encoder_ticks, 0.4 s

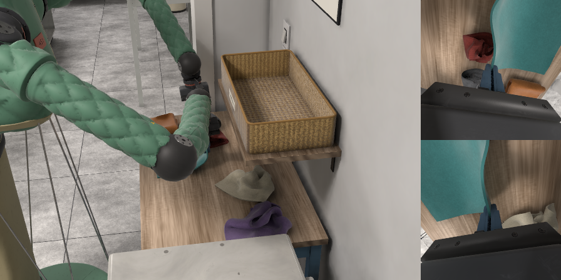R joints 62 28 -93 106 56 -75 -9, 645 38 868, 10 10 -99, 99 1 10, 3. L joints 86 54 -121 116 66 -53 -19, 641 252 899, 11 -11 -99, -99 -1 -11, 3. Torso joints 856. Base. Camera 495 -1550 1871, 9 85 -52, 99 -12 -3
2753,2369,985,3256,2686,1200,1948,3,3027,2658,674,3370,2800,1444,1832,3,856,0,0,2048

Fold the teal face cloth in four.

2749,2374,976,3288,2658,1187,1973,0,3020,2674,672,3404,2761,1433,1868,0,856,0,0,2048
